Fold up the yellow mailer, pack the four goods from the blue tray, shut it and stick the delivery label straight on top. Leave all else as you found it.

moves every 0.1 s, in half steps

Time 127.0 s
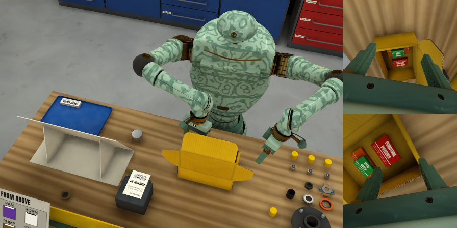C547 R526804491490598485420501560065e476743545 L594784460472596500442483420081e663733508

R378500562502542501500
R380500563502540501500
R380502566502536501500
R383500566502532501500
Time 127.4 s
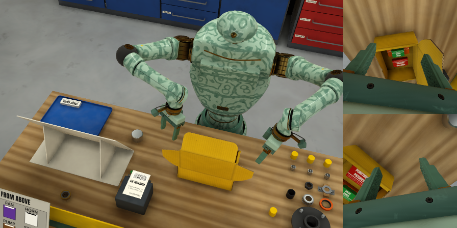C547 R500804504487598489440501580068e458744563 L594784460472596500442483420081e663734508

R383500568502532501500
R385500569502530501500
R385500569502528501500
R385502569502528501500
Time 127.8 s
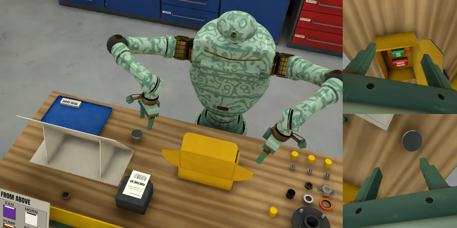C547 R475804519485598492459501591068e446749585 L594784460472596500442483420081e663734508

R385502569502528501500
R384502571503530502500
R385502569503530502500
R385504569502528501500
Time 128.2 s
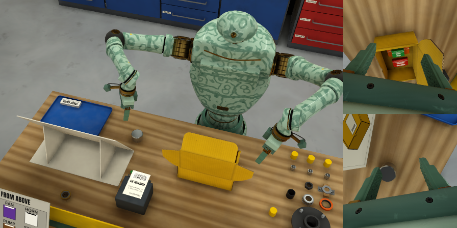C547 R451804533484599496479501598068e442757606 L594784460472596500442483420081e663734508

R386508572502526501500
R388510572502526501500
R387510571502526501500
R387512571502526504500
